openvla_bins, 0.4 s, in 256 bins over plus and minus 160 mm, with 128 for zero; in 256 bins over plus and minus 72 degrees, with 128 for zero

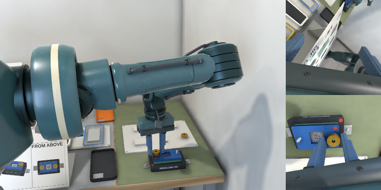R 43 180 965, 4 93 37, -95 14 -27, 31. L -472 -87 875, 76 59 28, 41 -10 -91, 110. Base. Camera 1435, -4 -93 -37

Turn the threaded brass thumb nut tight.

128 128 128 130 179 148 0 128 128 128 128 128 128 255 128 128 128
